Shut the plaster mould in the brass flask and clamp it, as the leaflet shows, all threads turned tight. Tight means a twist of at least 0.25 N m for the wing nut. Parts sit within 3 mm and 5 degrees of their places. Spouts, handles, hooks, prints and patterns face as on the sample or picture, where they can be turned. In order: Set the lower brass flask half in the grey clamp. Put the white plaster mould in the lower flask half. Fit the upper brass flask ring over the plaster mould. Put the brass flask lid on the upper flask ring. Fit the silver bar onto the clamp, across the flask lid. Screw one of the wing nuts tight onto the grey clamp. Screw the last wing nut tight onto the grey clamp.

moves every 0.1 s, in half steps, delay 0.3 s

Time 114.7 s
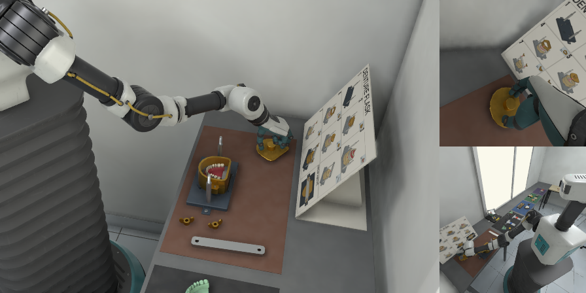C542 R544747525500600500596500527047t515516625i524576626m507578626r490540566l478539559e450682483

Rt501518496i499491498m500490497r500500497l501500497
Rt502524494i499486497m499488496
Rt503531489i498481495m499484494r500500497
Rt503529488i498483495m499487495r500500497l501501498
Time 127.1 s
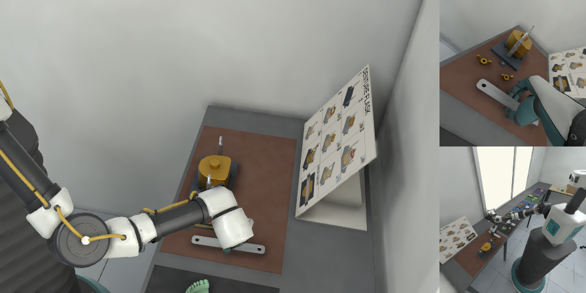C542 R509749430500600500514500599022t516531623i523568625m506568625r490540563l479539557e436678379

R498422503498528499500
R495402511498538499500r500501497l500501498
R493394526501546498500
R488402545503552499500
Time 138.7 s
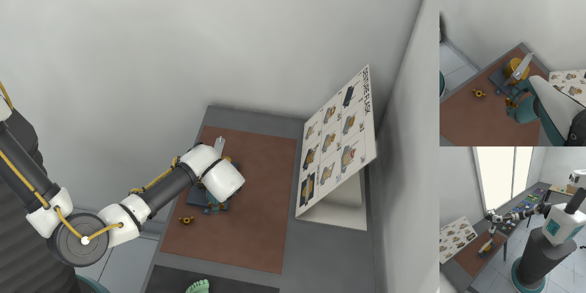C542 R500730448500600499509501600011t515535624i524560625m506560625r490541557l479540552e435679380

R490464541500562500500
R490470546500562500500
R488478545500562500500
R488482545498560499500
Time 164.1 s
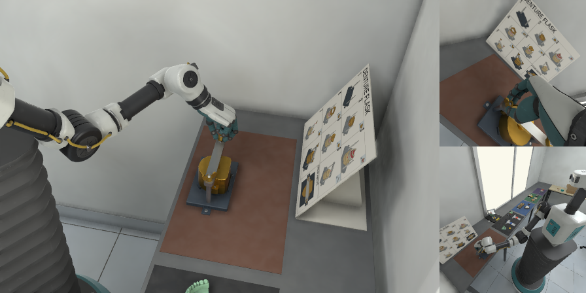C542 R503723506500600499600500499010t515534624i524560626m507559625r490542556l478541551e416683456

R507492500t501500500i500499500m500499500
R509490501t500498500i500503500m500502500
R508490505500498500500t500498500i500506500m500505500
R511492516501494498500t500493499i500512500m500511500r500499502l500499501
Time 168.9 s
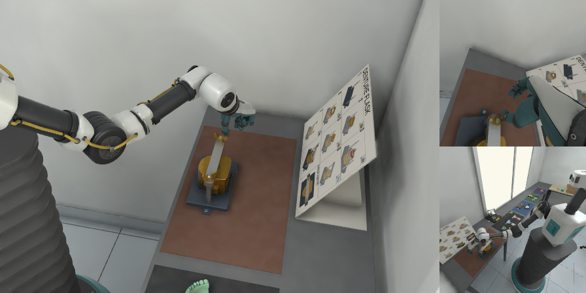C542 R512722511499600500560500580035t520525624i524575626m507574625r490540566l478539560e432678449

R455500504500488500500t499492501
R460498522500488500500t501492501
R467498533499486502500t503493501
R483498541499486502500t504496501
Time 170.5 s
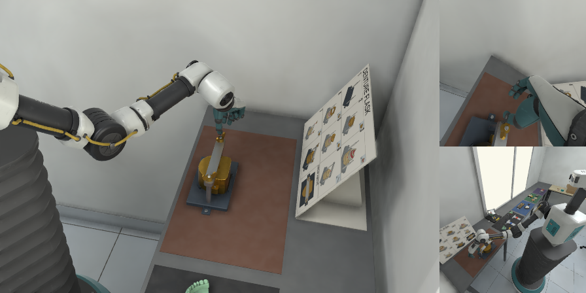C542 R505723518500600500537500593037t516523624i524575626m507574625r490540566l478539560e432677451

hold
R500496500500498500500
R511496498500494500500
R523496494500490500500
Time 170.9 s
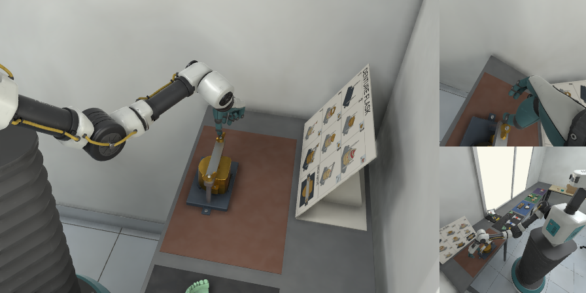C542 R505723518500600500538500593040t515519624i524575626m507574625r490540566l478539560e432677451

R526496481500488500500
R522498469501486498500t497501500
R509498460501486498500t495500500
R494498458498486499500t494499500
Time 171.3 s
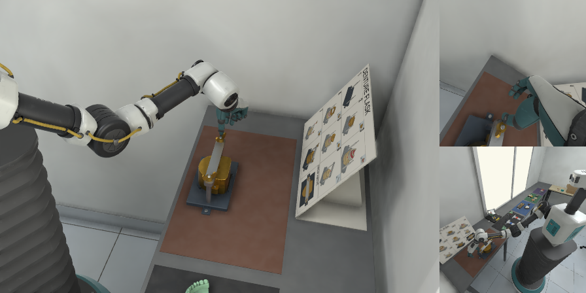C542 R508723517499600500533501594041t518519624i524575626m507574625r490540566l478539560e435675451

R476500463498486499500t495497500
R464500472500486500500t497495501
R455498488500486500500
R453496503499486502500t502495501
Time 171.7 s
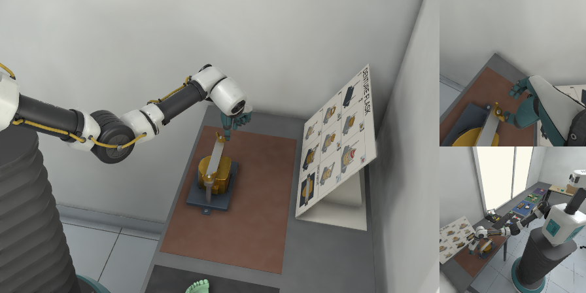C542 R510723510500600499524500597037t514523624i524575626m507574625r490540566l478539560e438675447

R457496522499488502500
R467498533500488500500t505499500
R482498539500486500500t506502500
R496498540502486501500t506503500
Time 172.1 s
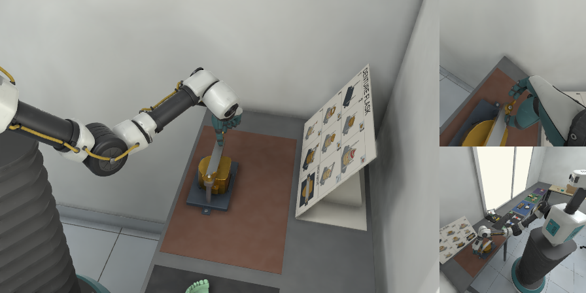C542 R502723508500600499515501599043t510517625i524575626m507574625r490540566l478539560e434681443

R512496536502488501500t505506500
R523496527500488500500t503507499
R532494513501488498500t501508499
R533492500501488498500t499508499
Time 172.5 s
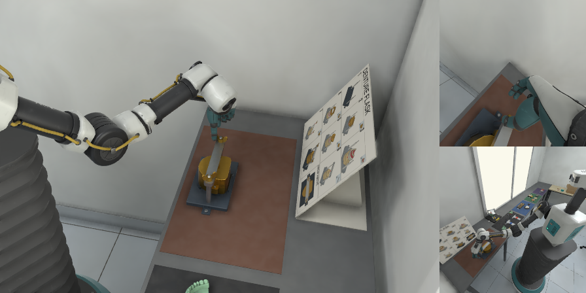C542 R499724515500600499506501600047t516513625i524575626m507574625r490540566l478539560e434678448

R521480490501488498500t497506499
R508468481499488497500t494504500
R493472462498476499500t493500500
R484484444500466500500t494497501
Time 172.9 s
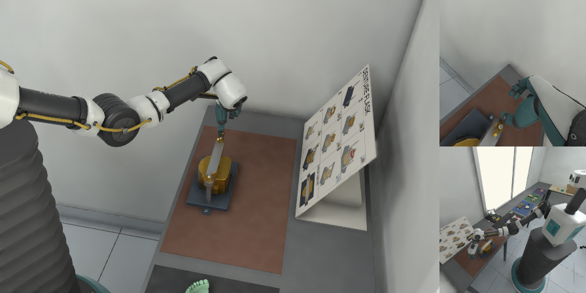C542 R504723518500600500498500600040t521519624i524575626m507574625r490540566l478539560e440668453

R480496439500464500500t496493501
R482498450500468500500t499494501
R487496472499480502500t501497500
hold
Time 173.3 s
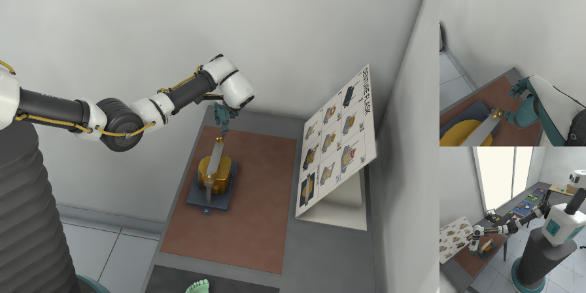C542 R504719512501600500483500599035t515525624i524575626m507574625r490540566l478539560e443669449

hold
R497496501
hold
hold
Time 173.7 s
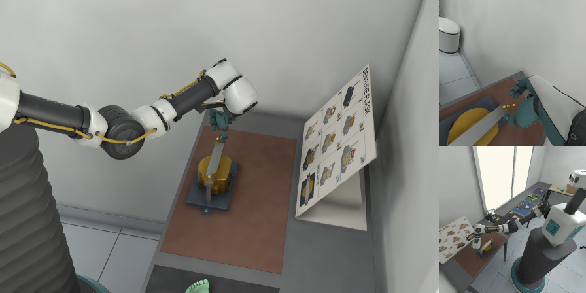C542 R502719505500600500468500595040t514520624i524575626m507574625r490540566l478539560e444670445

hold
R497496498
hold
hold
hold
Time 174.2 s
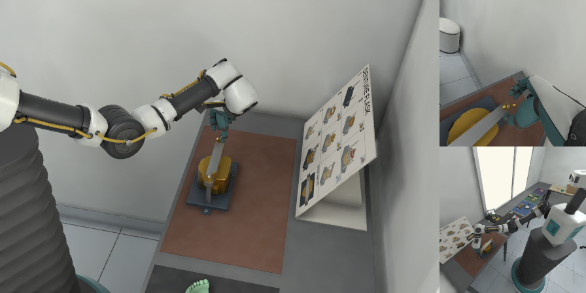C542 R502719506500600500469500595040t515520624i524575626m507574625r490540566l478539560e444670445

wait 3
R496498500501496498500t500512500i500488500m500489500
R496500500501490498500
R497504501500488500500t501503499i500497499m500498499
R497506501500488500500t502515496i499492498m499493498r500500498l501500498
R497510501t501503499i500496499m500498499r500501500l501500500
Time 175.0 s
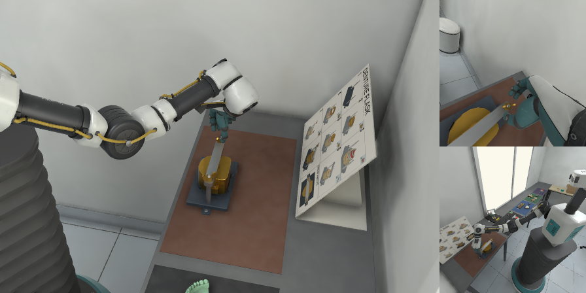C542 R502719505500600500468500595035t515522624i524572626m507572625r490540566l478539560e444670445

R496508500t501515496i499489498m500491498r500501498l500500499
R497504501t502522491i498487496m499488496r500500497l500500497
R496502500500502500500t503523490i498488496m499489496r500500497l501500497
R494500501500518500500t503514494i499495498m499492497r500500497l501501497
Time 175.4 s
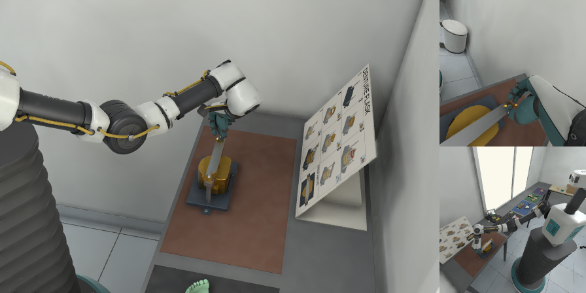C542 R502721505500600500461500592014t516535622i523562625m506564624r490540565l479539559e445667447

R494500501500538500500t502502500i500500501m500496499r500500497l501501498
R496500502500556500500t502494503i501504502m500500501l500500498
R497500501500564500500t502493503i501504502m500501501r500501497l500500498
R498502499500568500500t502492503i501504501
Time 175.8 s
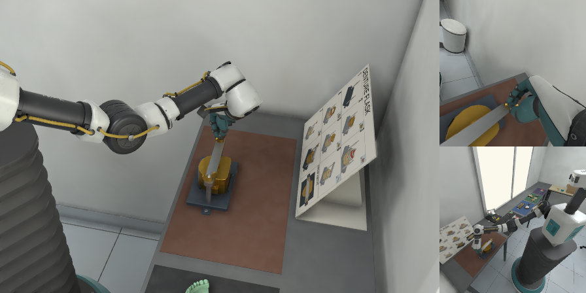C542 R502722505500600500464500593000t514545619i522552622m506558623r490540562l479539556e445669446

R497504498500568500500t503492503m500501500l500501499
R497504498498570499500t503492503r500500501l500500501
R498504496497570501500t504492503i500501501r500500503l500500502
R498504496499568502500r500500504l500499503
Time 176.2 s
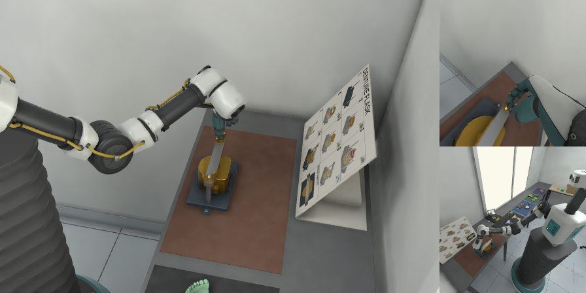C542 R502722506500600500498500600002t512542621i523556624m506561625r490541559l479540553e436679441

R498504496500566500500t505492503
R498504496498556499500t505492503i500501500r500500502l501500502
R497504493498546499500i500503500m499499500r500499502l501500502
R497504493497542501500
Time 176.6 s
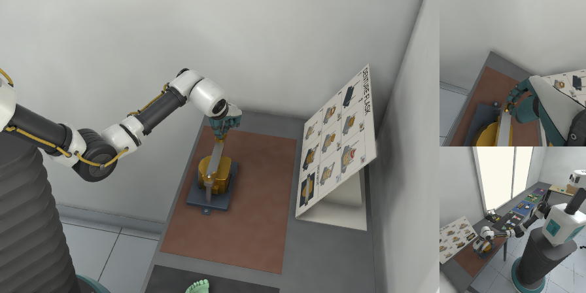C542 R502721507500600500548500588005t510540622i523558625m507563625r490541561l478540555e427685442

R498504492497540501500
R498504492497540501500r500500501
R498504492498538499500l500500501
R498504492498528499500
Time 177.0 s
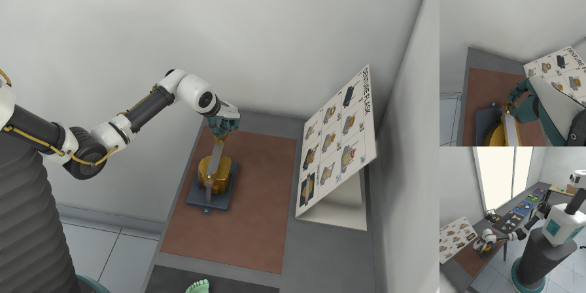C542 R502721508500600501571499570007t507540622i523560625m507564626r490541563l479539557e421687446

hold
hold
Rt510492503
hold
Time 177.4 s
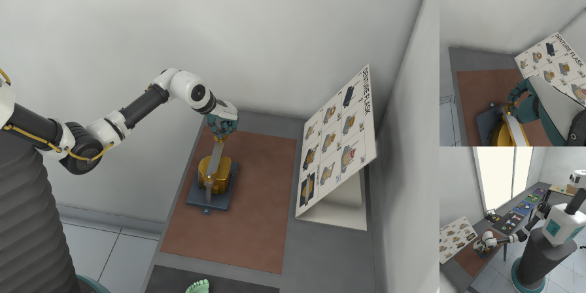C542 R503721508500600500586499551008t506540621i523561626m508564626r490540564l479539558e418687449

R498504489499490502500t509491503i500502500m499499500
R496504488499468502500t507484503i501508500m499506500r500500501
R496504488497452501500t506477503i500515500m500513500l500500501
R495500490497444501500t506475503i500515500m500514500r500500501
R488490492499454502500t506471503m498510499
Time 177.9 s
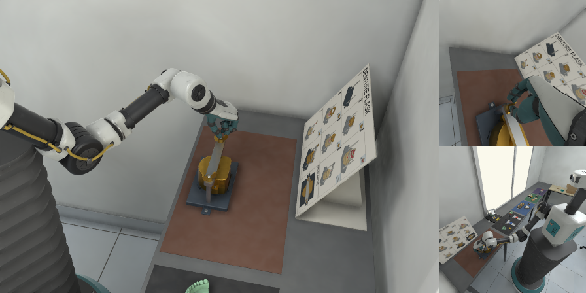C542 R503721508500600501584499554009t507540621i523563625m508564626r490540565l479539559e418687449

R487468494501474498500t504486501
R476446489t502496500m499501500
R456430479500500500500t500502500
R446428472
